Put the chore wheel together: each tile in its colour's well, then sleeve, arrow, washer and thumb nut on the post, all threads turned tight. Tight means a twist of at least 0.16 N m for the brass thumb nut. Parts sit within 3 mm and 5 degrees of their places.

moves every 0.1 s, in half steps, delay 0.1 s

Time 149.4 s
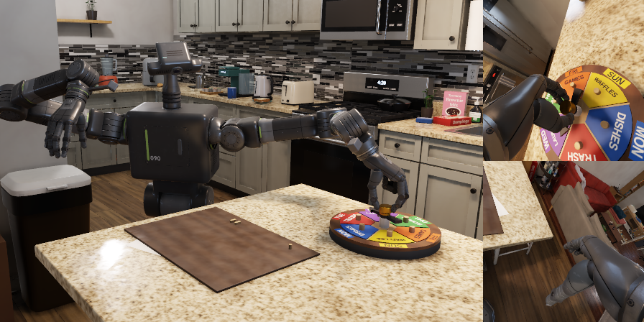C514 R386577583500600500479500402096t515488623i521606624m504606625r487607622l472604602e321553638 L595604545499600501407499536025t518474624i523435625m506435625r490459558l479459552e575564631

L497496502499602498500t497485496i499510497m500506498r499499499l500499499
L497496504499610498500
L497496504499622498500
L497496504497626499500t498486496r500499499
L499496503497614499500t499491498i499507498m500506498
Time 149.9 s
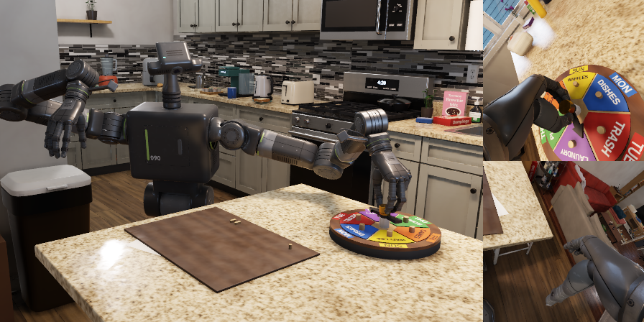C514 R386577583500600500479500402096t515488623i521606624m504606625r487607622l472604602e321553638 L595604545499600502471498596024t515473624i524434625m506433625r490458557l478458551e575595632

L499494503497570499500t500497500i500502500m500502500
L499494503496522497500t501501500i500499500m500499500r500501501
L498496501496490497500t500501500i500499500
L498496501499470498500t500502500i500499500m500499500
L498496501500434500500t500503500i500498500m500498500
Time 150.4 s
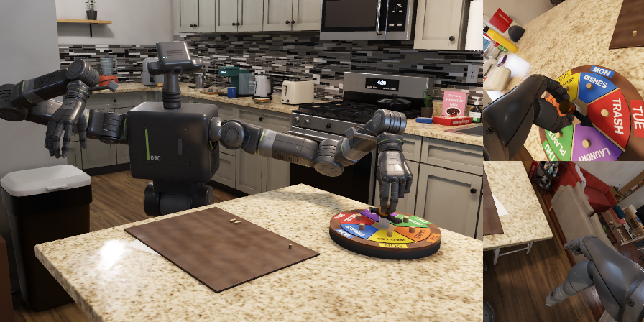C514 R386577583500600500479500402096t515488623i521606624m504606625r487607622l472604602e321552638 L595604545500600501507499600028t516474624i524432626m506431626r490459557l478458551e575593632

L498496501499400498500t500504500i499497500m500497500
L497498499499380498500t500502500i499497499e505490509
L496496500499380498500i500499500
L495496498499390498500t500501500i500498500r500500502l500502504
L498494501497400499500r500501506l500501503
